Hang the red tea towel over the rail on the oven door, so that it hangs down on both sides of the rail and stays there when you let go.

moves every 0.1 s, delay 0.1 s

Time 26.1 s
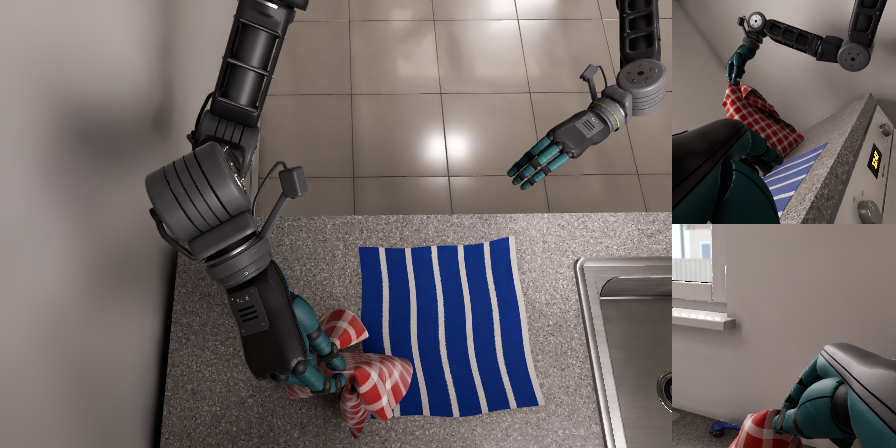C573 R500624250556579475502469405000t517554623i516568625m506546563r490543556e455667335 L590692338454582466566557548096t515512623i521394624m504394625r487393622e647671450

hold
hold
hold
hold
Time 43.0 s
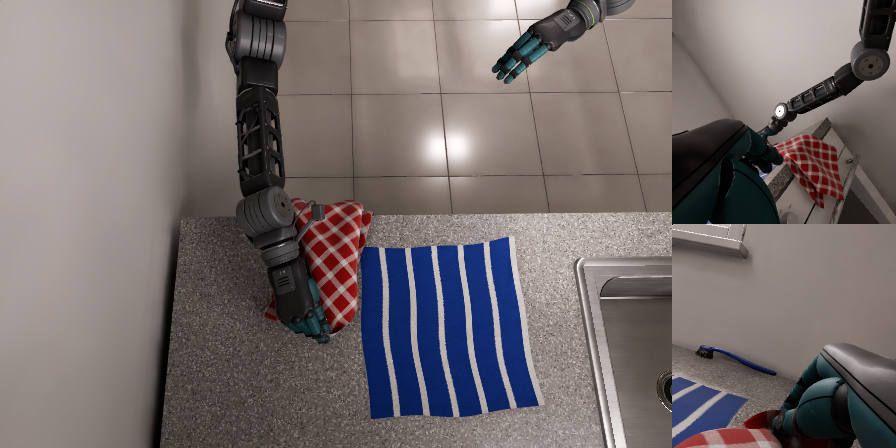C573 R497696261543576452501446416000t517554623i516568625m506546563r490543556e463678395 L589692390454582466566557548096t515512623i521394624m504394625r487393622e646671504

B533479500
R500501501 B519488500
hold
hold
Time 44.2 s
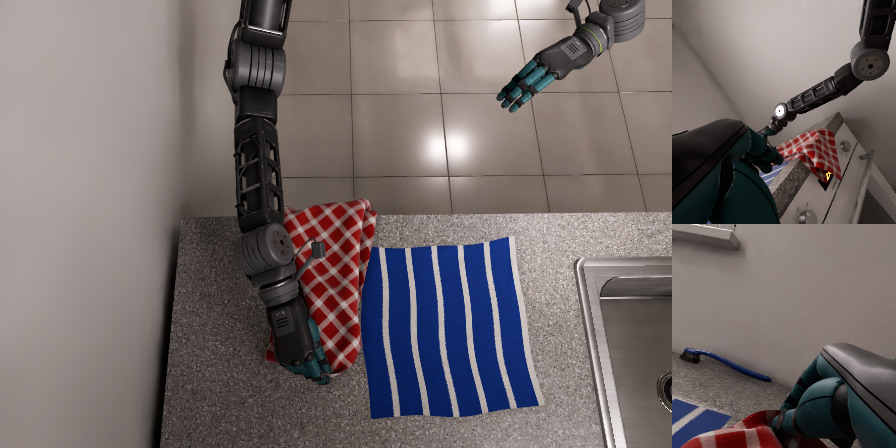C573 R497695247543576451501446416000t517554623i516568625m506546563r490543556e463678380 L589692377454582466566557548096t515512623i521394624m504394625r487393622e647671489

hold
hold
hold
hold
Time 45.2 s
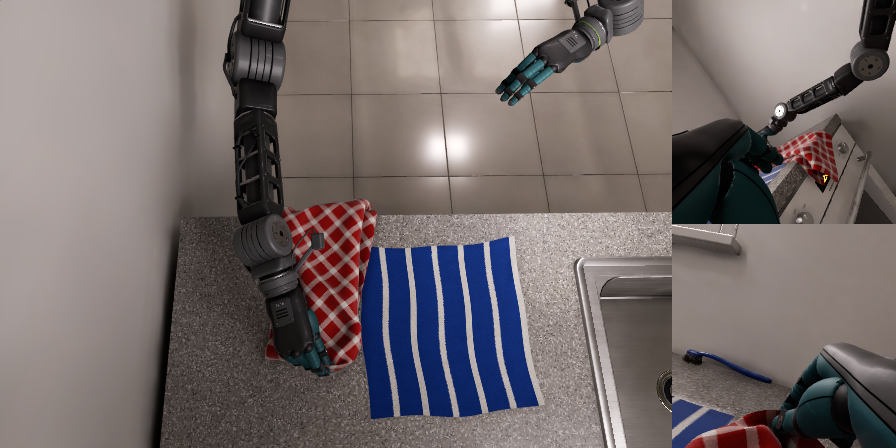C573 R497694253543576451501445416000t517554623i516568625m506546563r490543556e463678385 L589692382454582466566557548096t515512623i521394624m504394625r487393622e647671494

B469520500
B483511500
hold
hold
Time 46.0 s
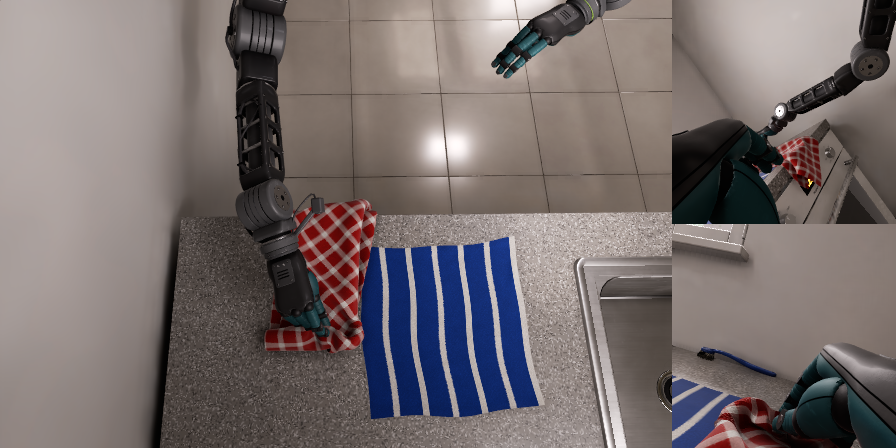C573 R497695266543576451501446416000t517554623i516568625m506546563r490543556e463678399 L589692396454582466566557548096t515512623i521394624m504394625r487393622e646671508

hold
hold
hold
hold
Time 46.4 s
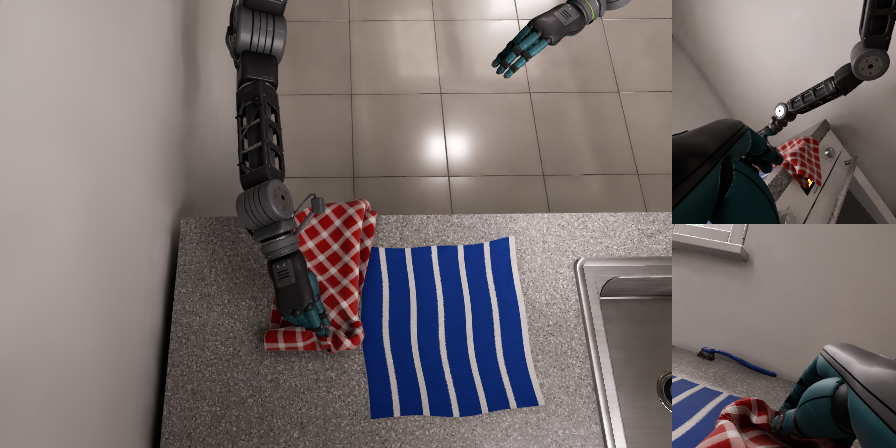C573 R497695266543576451501446416000t517554623i516568625m506546563r490543556e463678399 L589692395454582466566557548096t515512623i521394624m504394625r487393622e646671508

R498502504
R496505510
R493510517
R492512523
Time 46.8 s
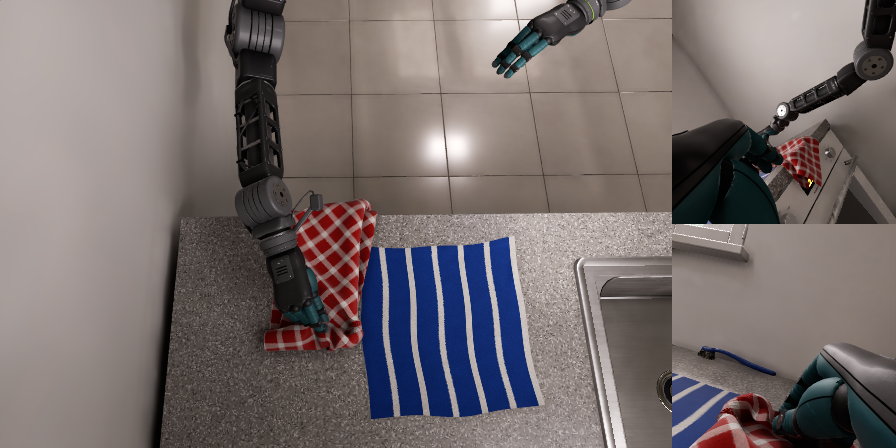C573 R495697270543576451501446416000t517554623i516568625m506546563r490543556e461681402 L589692395454582466566557548096t515512623i521394624m504394625r487393622e646671508

R493511526502499499500
R495507528503498498500
R496503528505498497500
R498501529506498497500
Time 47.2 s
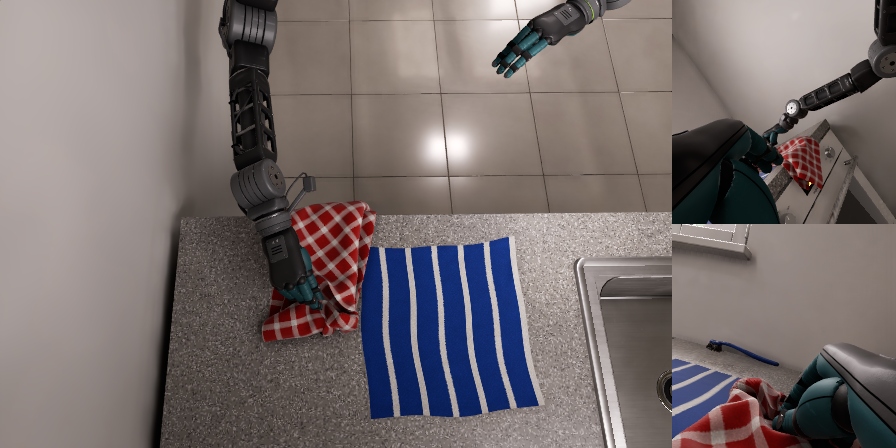C573 R493700279545577454501448415000t517554623i516568625m506546563r490543556e457685409 L589692395454582466566557548096t515512623i521394624m504394625r487393622e646671508

R499500530507498496500
R500500530507498496500
R500500530507497496500
R499500528507497497500
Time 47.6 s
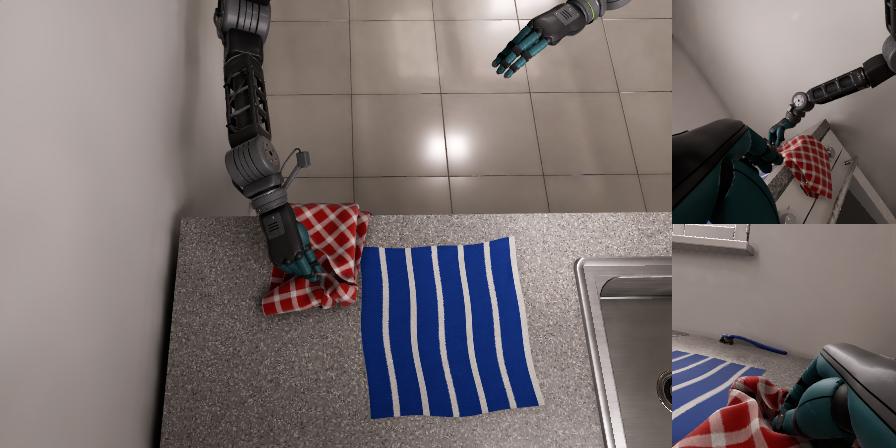C573 R493700293550578463501457410000t517554623i516568625m506546563r490543556e451689420 L589692395454582466566557548096t515512623i521394624m504394625r487393622e646671508

R499500523506498497500
R500500516504499498500
R501500508
R500500503
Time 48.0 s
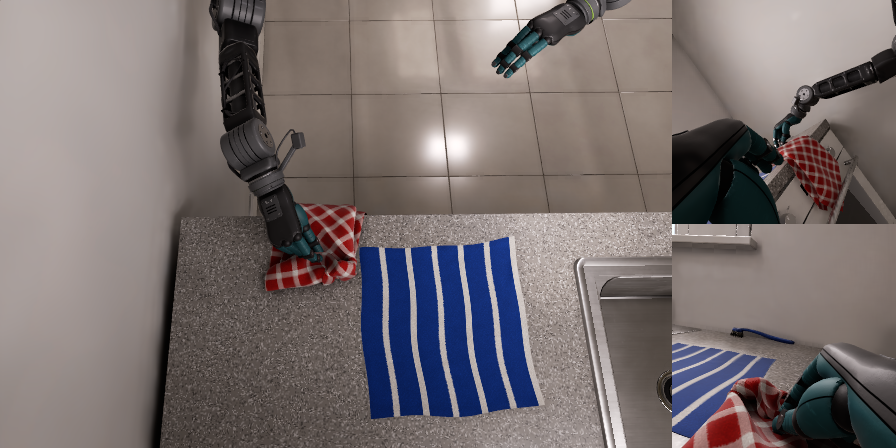C573 R493700300553579469501462407000t517554623i516568625m506546563r490543556e449690425 L589692396454582466566557548096t515512623i521394624m504394625r487393622e646671508

hold
hold
hold
hold
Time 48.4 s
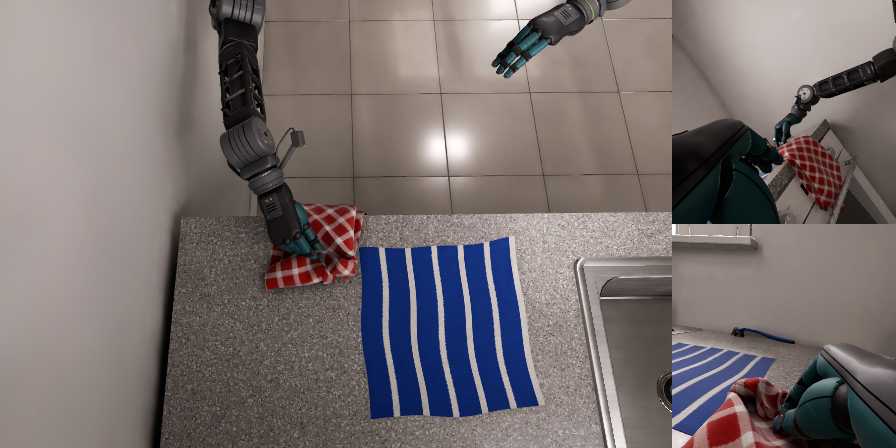C573 R493700300553579469501462407000t517554623i516568625m506546563r490543556e449690425 L589692395454582466566557548096t515512623i521394624m504394625r487393622e646671508

hold
hold
hold
R499500507501500499500
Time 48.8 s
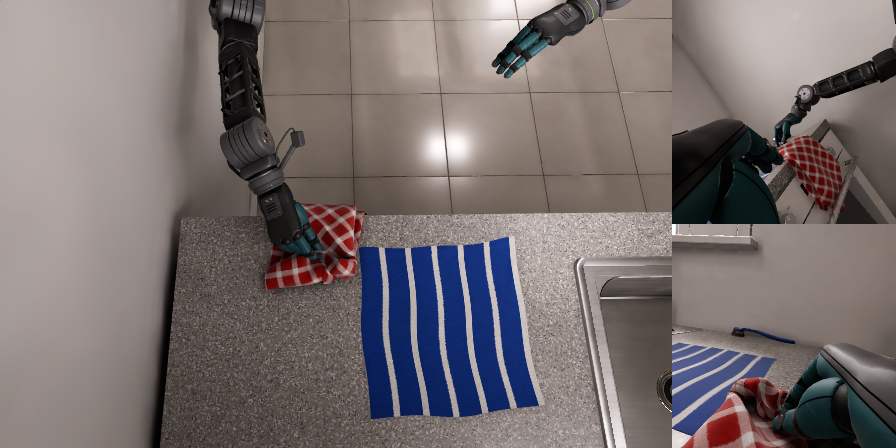C573 R493700300553579469501462407000t517554623i516568625m506546563r490543556e449690425 L589692395454582466566557548096t515512623i521394624m504394625r487393622e646671508

R498500514502499499500
R497500524504499498500
R497500530504499498500
R499500534504499498500
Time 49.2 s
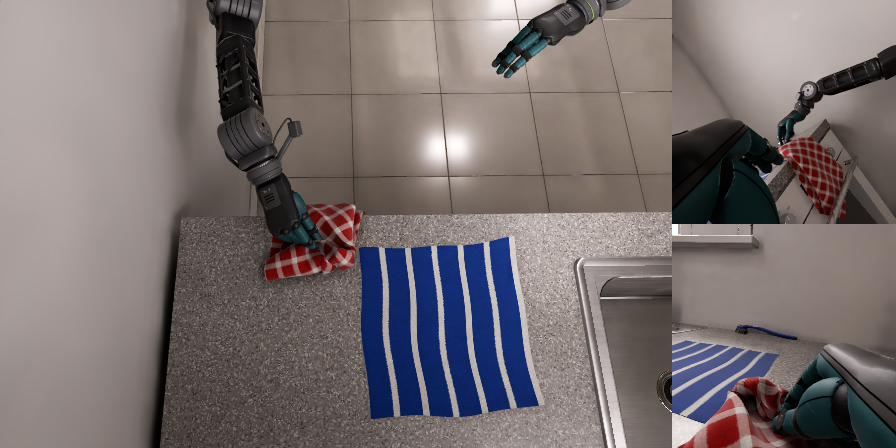C573 R492700309555579472501466406000t517554623i516568625m506546563r490543556e446691431 L589692395454582466566557548096t515512623i521394624m504394625r487393622e646671508

R503501535504499498500
R507502534
R509505533
R508510532
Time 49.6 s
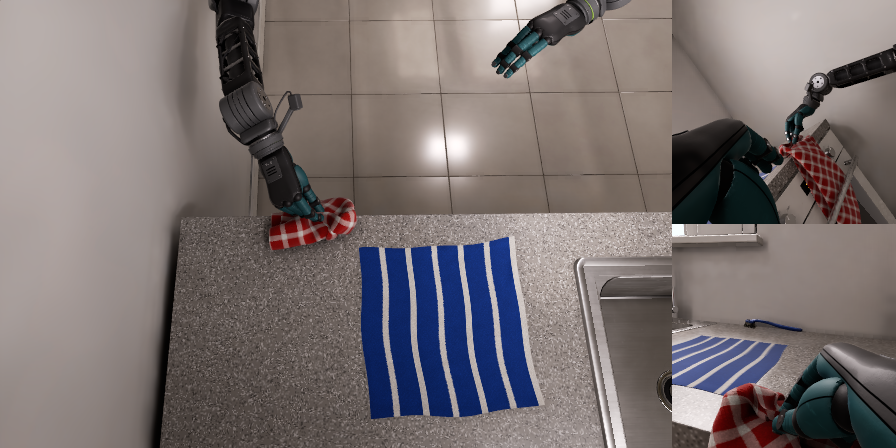C573 R494701322557579475501469405000t517554623i516568625m506546563r490543556e446693443 L589692395454582466566557548096t515512623i521394624m504394625r487393622e646671508

R507514531
R506522525
R505527517
R503526509501500500500
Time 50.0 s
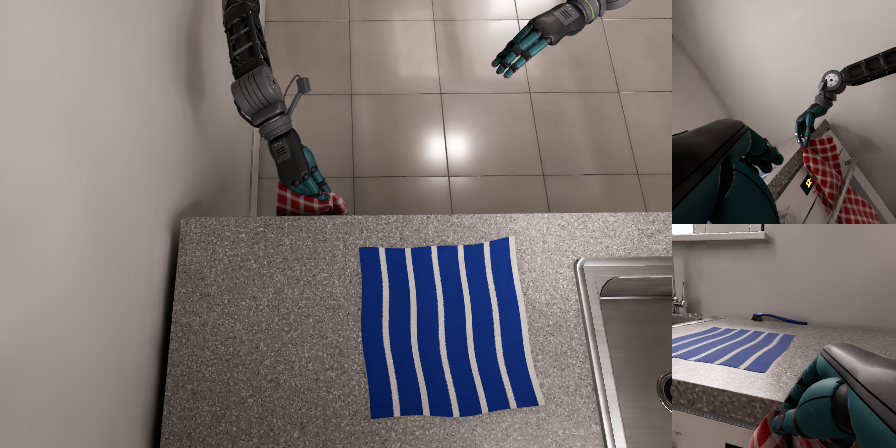C573 R496708332557579475501469405000t517553623i516568625m506546563r490543556e446695452 L589692396454582466566557548096t515512623i521394624m504394625r487393622e646671508

R502520505
R501511502
hold
hold
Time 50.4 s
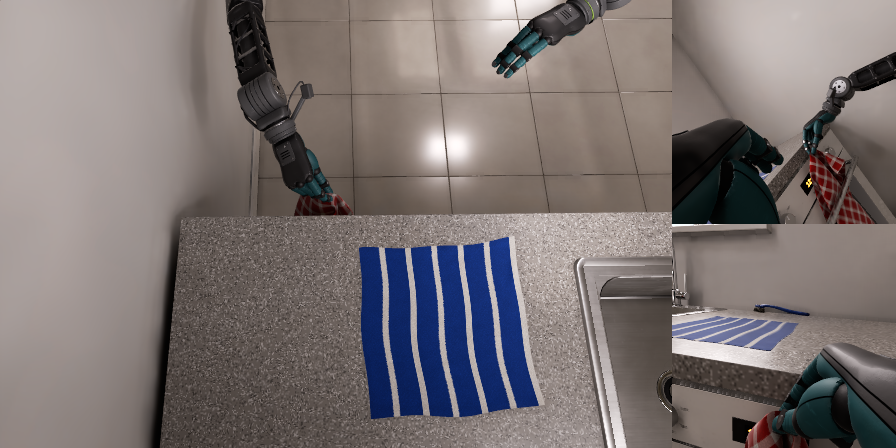C573 R497715334557579476501470405000t517553623i516568625m506546563r490543556e447695456 L589692395454582466566557548096t515512623i521394624m504394625r487393622e646671508

hold
hold
hold
hold
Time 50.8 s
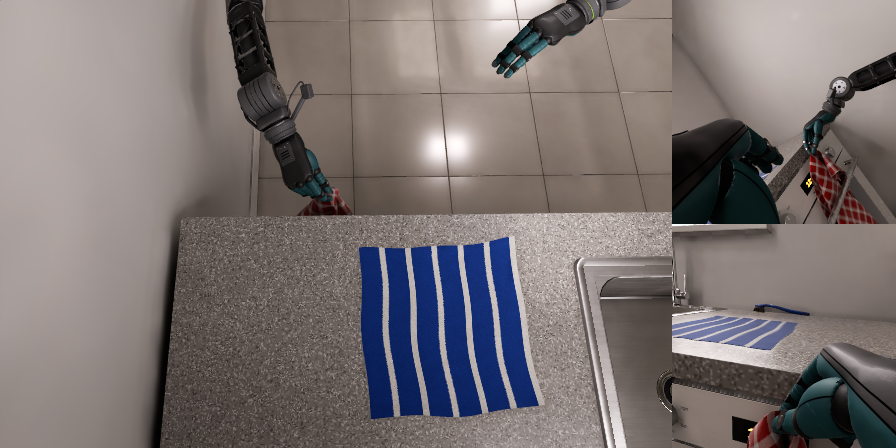C573 R497715334557579476501470405000t517553623i516568625m506546563r490543556e447695456 L589692395454582466566557548096t515512623i521394624m504394625r487393622e646671508

hold
hold
hold
hold
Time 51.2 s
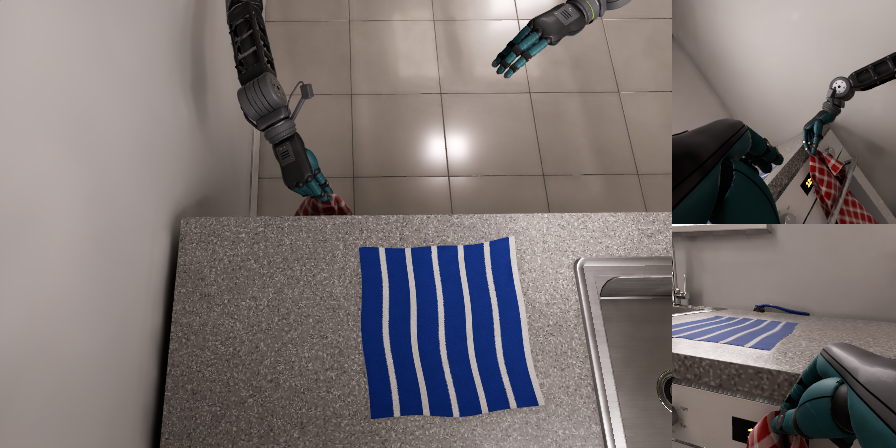C573 R497715334557579476501470405000t517553623i516568625m506546563r490543556e447695456 L589692395454582466566557548096t515512623i521394624m504394625r487393622e646671508

hold
hold
hold
hold
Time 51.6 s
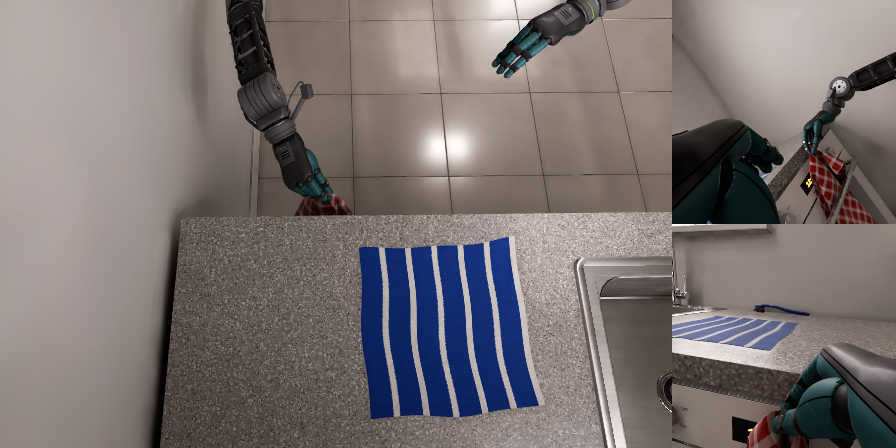C573 R497715334557579476501470405000t517553623i516568625m506546563r490543556e447695456 L589692395454582466566557548096t515512623i521394624m504394625r487393622e646671508

hold
hold
hold
hold
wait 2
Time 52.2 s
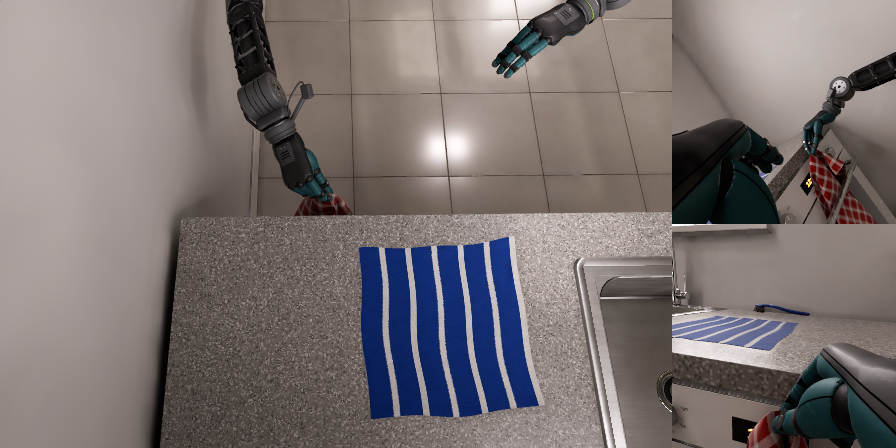C573 R497715334557579476501470405000t517553623i516568625m506546563r490543556e447695456 L589692395454582466566557548096t515512623i521394624m504394625r487393622e646671508

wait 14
R501502505503501500500
R502504512506503499500
R504507521510506497500
R506510528513507497500e503500520
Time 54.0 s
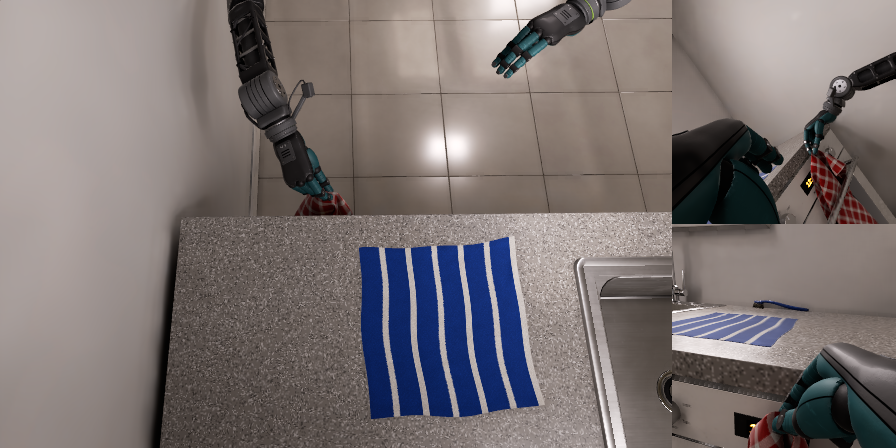C573 R497715336557579478500473404000t517553623i516568625m506546563r490543556e449696458 L589692395454582466566557548096t515512623i521394624m504394625r487393622e646671508

R507512531516508497500e491494518
R505513531515507497500e489493518
R504517531512506498500e488491520
R503523532508504499500e489490523
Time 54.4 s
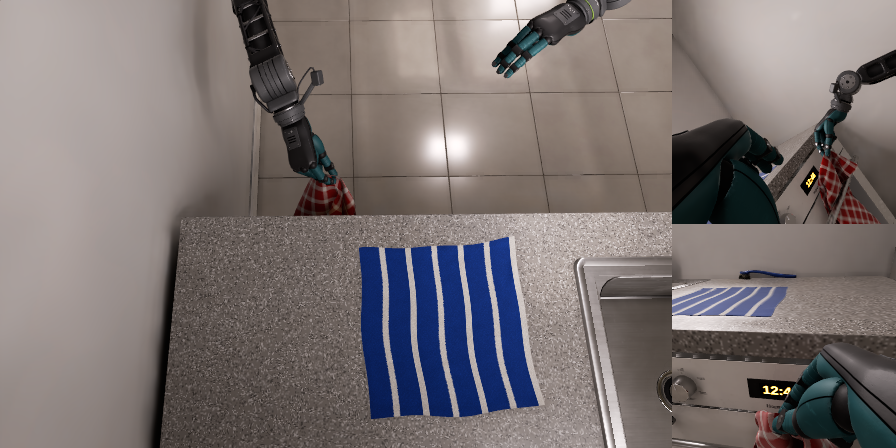C573 R499721349558580488487494401000t517553623i516568625m506546563r490543556e447694468 L589692395454582466566557548096t515512623i521394624m504394625r487393622e646671508

R502528532504502500500e484486524
R500533531502500501500e486486524
R499536528501500502500e484485517
R500539524e490489513
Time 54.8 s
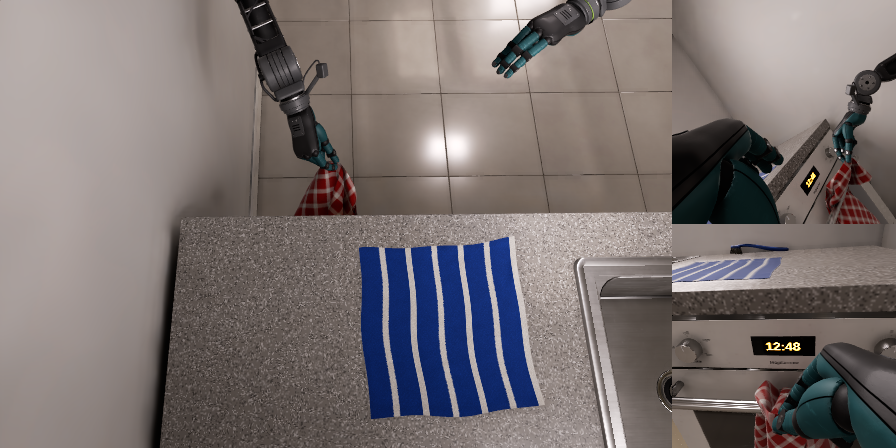C573 R500731361558581491484500401000t517554623i516568625m506546563r490543556e443690475 L589692395454582466566557548096t515512623i521394624m504394625r487393622e646671508

R500542519500500502500e498495509
R500544515e501499505
R500544510501500502500e503503499
R499545506501500502500e506506495
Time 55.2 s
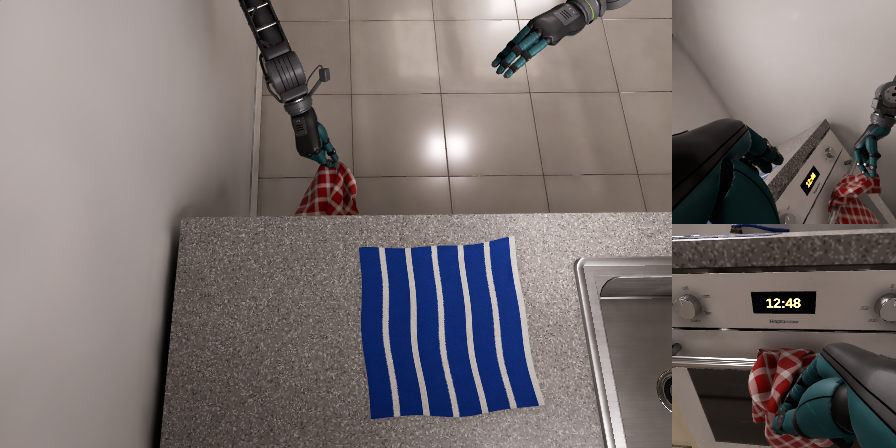C573 R500749369556582491485500401000t517554623i516568625m506546563r490543556e441687478 L589692395454582466566557548096t515512623i521394624m504394625r487393622e646671508

R499545501500500502500e509509491
R500546499500500502500e510510487
R500546495e511511482
R500545491501501502500e512512477
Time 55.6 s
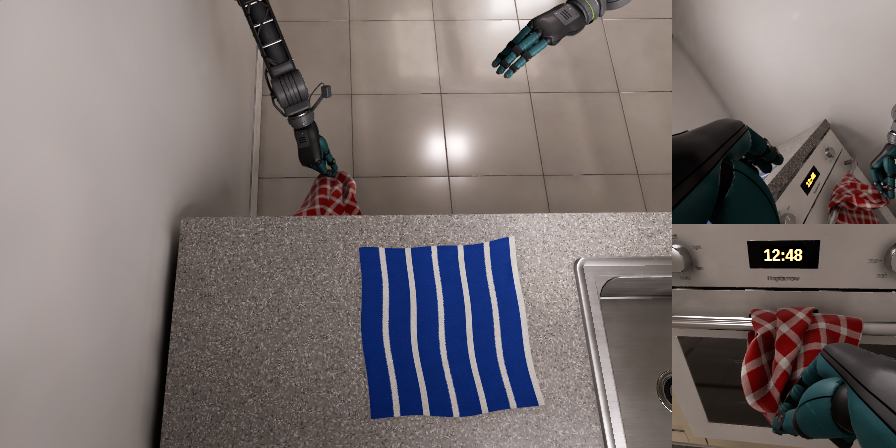C573 R500768370554584492485500401000t517554623i516568625m506546563r490543556e444691473 L589692395454582466566557548096t515512623i521394624m504394625r487393622e646671508

R500544487501501503500
R500543484
R500543482500500502500
R500540481
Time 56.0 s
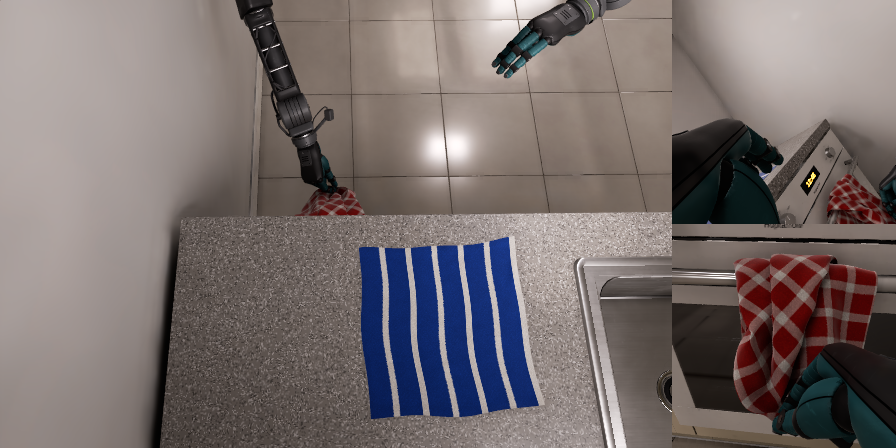C573 R500785365552585492485500401000t517553623i516568625m506546563r490543556e449696460 L589692395454582466566557548096t515512623i521394624m504394625r487393622e646671508

R500532483
R499523487
R499513494
hold
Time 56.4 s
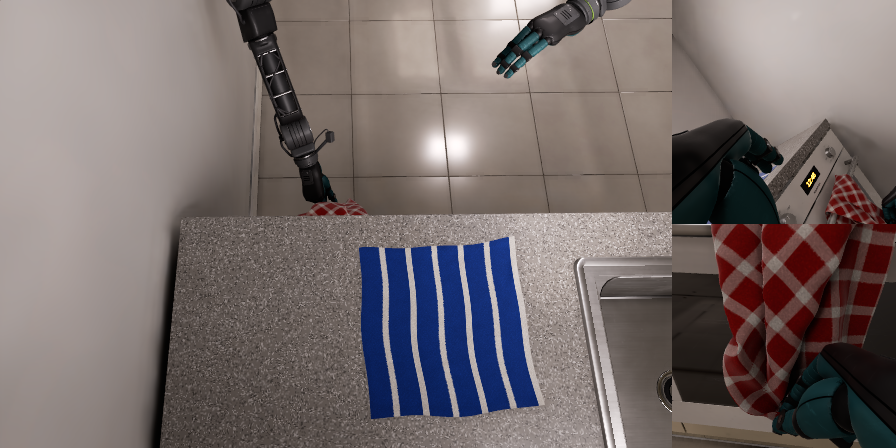C573 R500796359551586492485500401000t517553623i516568625m506546563r490543556e451697449 L589692395454582466566557548096t515512623i521394624m504394625r487393622e646671508

hold
R500500500
hold
hold
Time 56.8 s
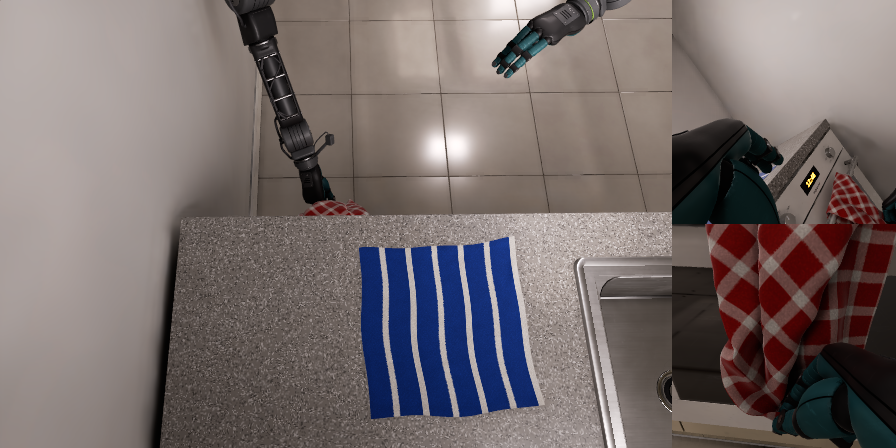C573 R500798358551586492485500401000t517553623i516568625m506546563r490543556e452697448 L589692395454582466566557548096t515512623i521394624m504394625r487393622e646671508

hold
hold
hold
hold
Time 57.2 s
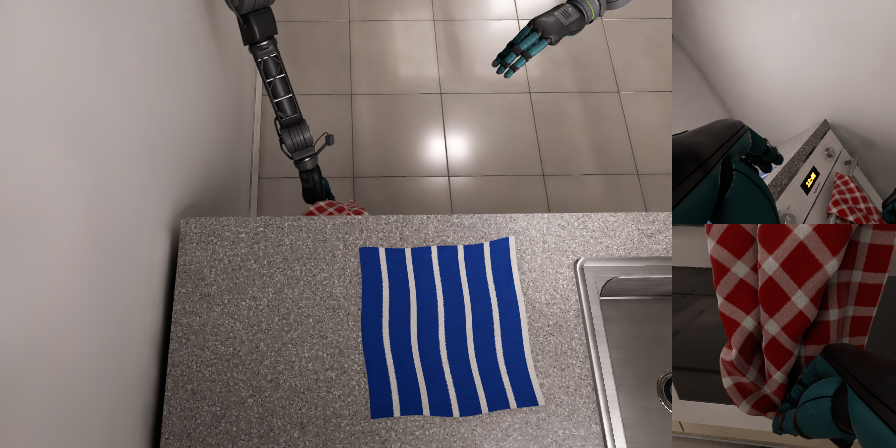C573 R500798358551586492485500401000t517553623i516568625m506546563r490543556e452697448 L589692395454582466566557548096t515512623i521394624m504394625r487393622e646671508

hold
hold
hold
hold
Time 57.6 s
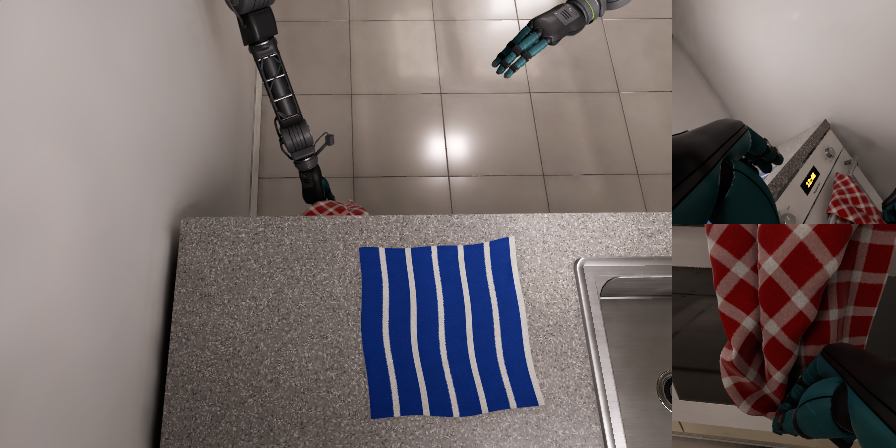C573 R500798358551586492485500401000t517553623i516568625m506546563r490543556e452697448 L589692395454582466566557548096t515512623i521394624m504394625r487393622e646671508

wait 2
Rt499508496i501489497m500499500r500500501
Rt498492501i500496499m500500502r500499504
Rt498475503i499505501m500499504r500500507
Rt498466502i499510501m500499506r500498508
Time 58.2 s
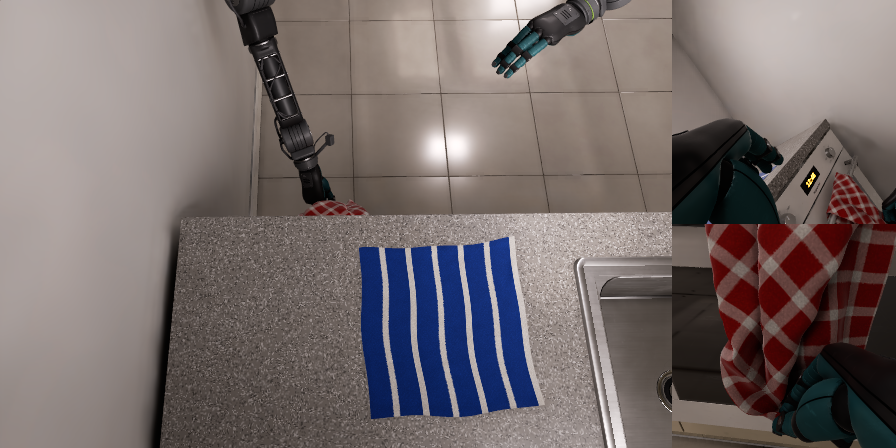C573 R500798358551586492485500401000t517552623i516567624m506545564r490542557e452697448 L589692395454582466566557548096t515512623i521394624m504394625r487393622e646671508

Rt499472500r500498506
Ri500505500
Rm500500505
hold
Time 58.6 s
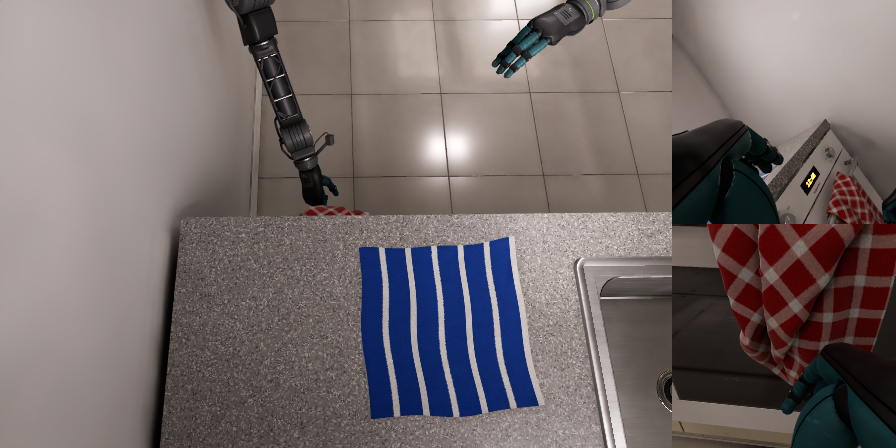C573 R500798358551586492485500401027t515519624i515576625m506544570r490540565e452697448 L589692395454582466566557548096t515512623i521394624m504394625r487393622e646671508

hold
Rm500500501
hold
hold
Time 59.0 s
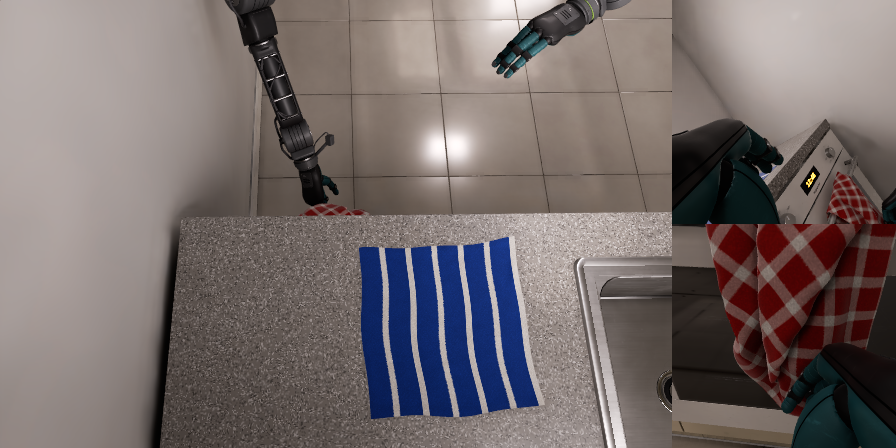C573 R500798358551586492485500401029t515517624i515577625m506544574r490540566e452697448 L589692395454582466566557548096t515512623i521394624m504394625r487393622e646671508

R501498502
R502494506
R505487514
R508480523
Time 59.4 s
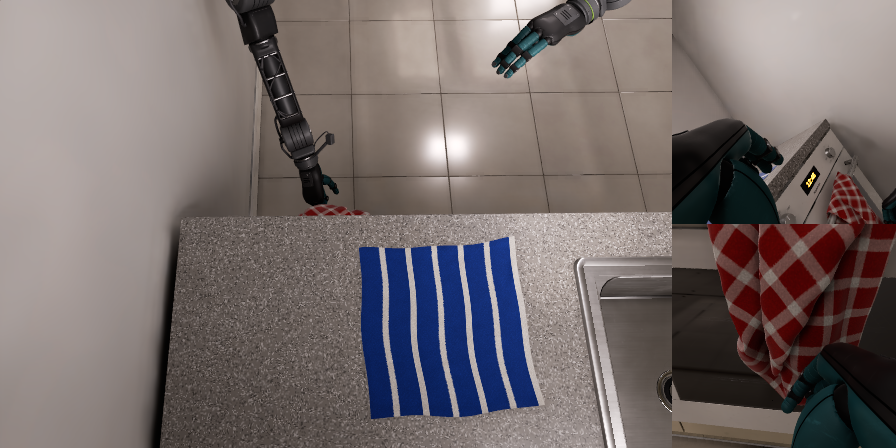C573 R500797359551586492485500401029t515517624i515577625m506544574r490540566e452697450 L589692395454582466566557548096t515512623i521394624m504394625r487393622e646671508

R509475529
R509473531
R509472530
R510472529
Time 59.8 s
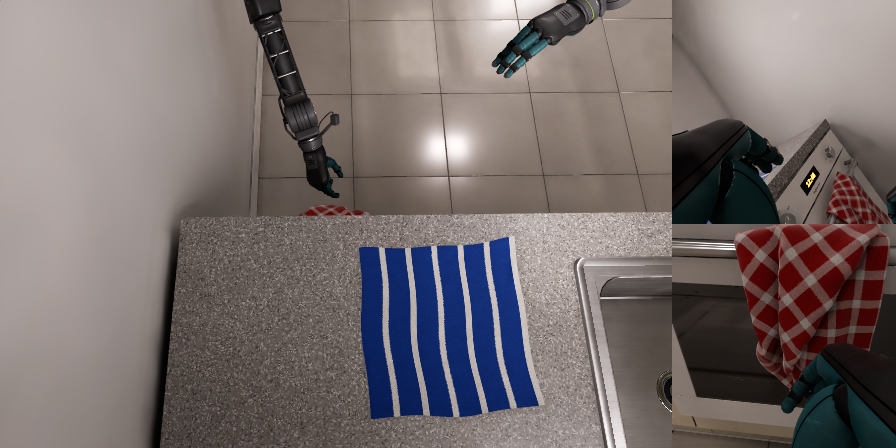C573 R504788369551586492485500401029t515517624i515577625m506544574r490540566e453696467 L589692396454582466566557548096t515512623i521394624m504394625r487393622e646671508

R509475526
R506481520
R504488512
hold
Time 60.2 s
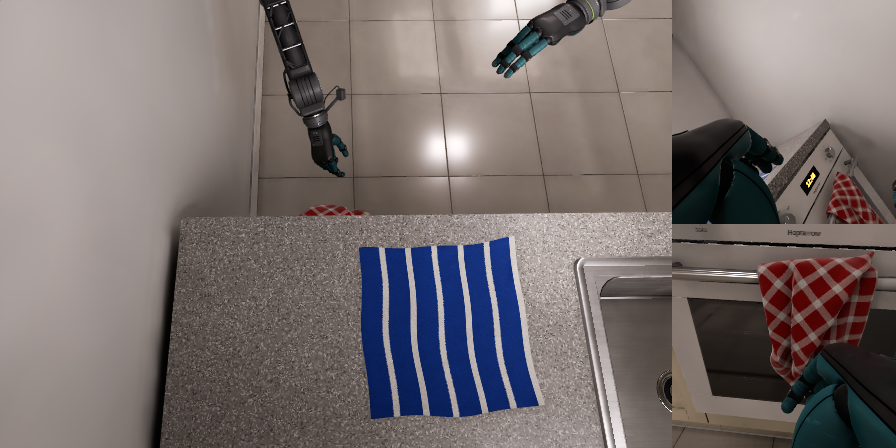C573 R507778380550586492484500401029t515517624i515577625m506544574r490540566e455693481 L589692396454582466566557548096t515512623i521394624m504394625r487393622e646671508

hold
hold
hold
hold
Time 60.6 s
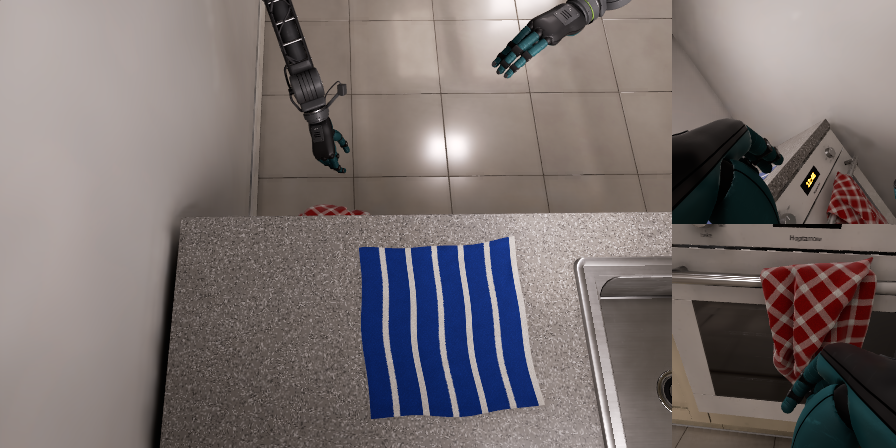C573 R507776381551586492484500401029t515517624i515577625m506544574r490540566e456693483 L589692395454582466566557548096t515512623i521394624m504394625r487393622e646671508

hold
hold
hold
hold
hold
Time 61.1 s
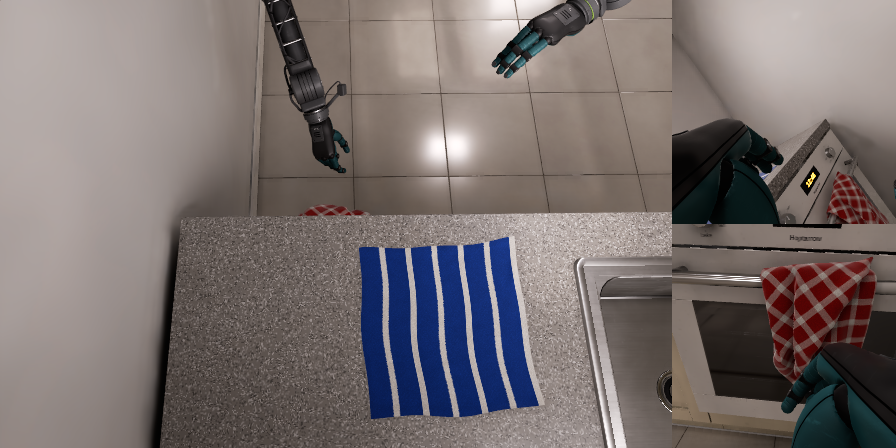C573 R507776381551586492484500401029t515517624i515577625m506544574r490540566e455693483 L589692395454582466566557548096t515512623i521394624m504394625r487393622e646671508

hold
hold
hold
hold
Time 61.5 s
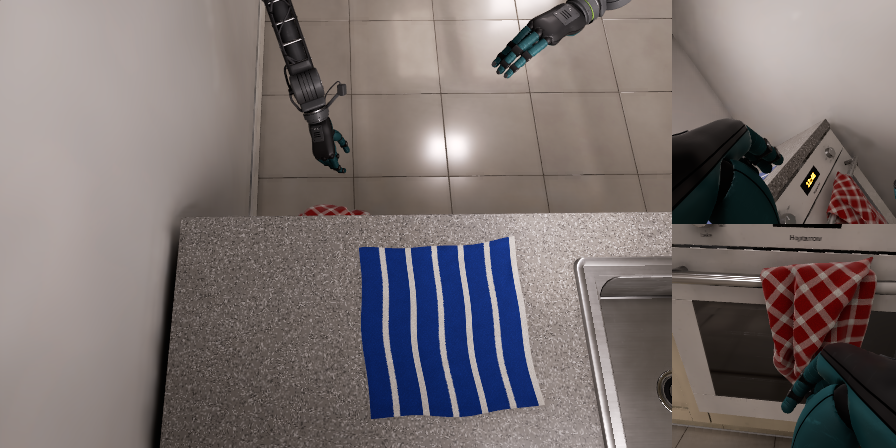C573 R507776381551586492484500401029t515517624i515577625m506544574r490540566e455693483 L589692395454582466566557548096t515512623i521394624m504394625r487393622e646671508

hold
hold
hold
hold
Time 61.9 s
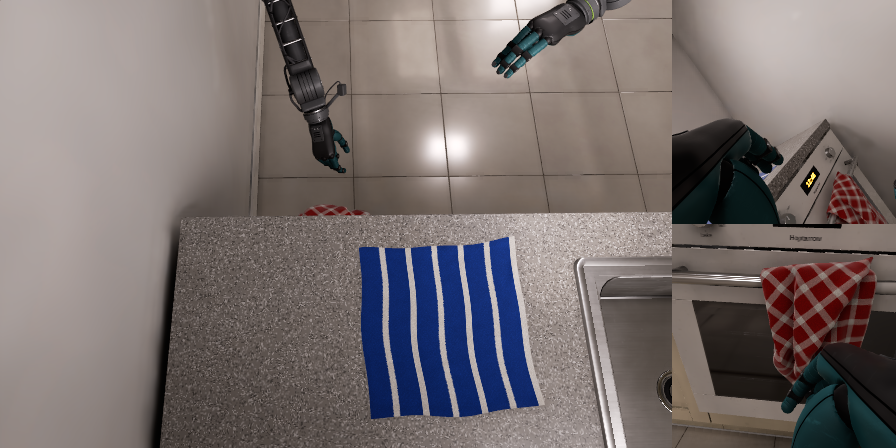C573 R507776381551586492484500401029t515517624i515577625m506544574r490540566e455693483 L589692395454582466566557548096t515512623i521394624m504394625r487393622e646671508

done
